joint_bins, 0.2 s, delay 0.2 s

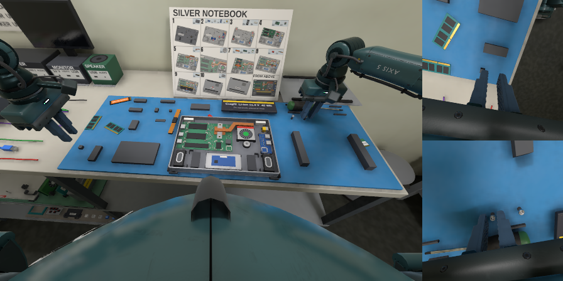R joints 87 49 -95 75 -90 83 -150, 543 -334 34, 0 1 -100, 6 100 1, 16. L joints 108 76 -108 111 -86 88 -60, 398 374 100, 0 0 -100, -100 7 0, 16. Torso joints 368. Base. Head 0 52. Camera 105 0 439, 62 0 -78, 0 -100 0

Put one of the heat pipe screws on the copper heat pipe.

128 128 128 128 128 128 128 0 128 128 128 128 128 128 128 37 128 128 128 128 128 128
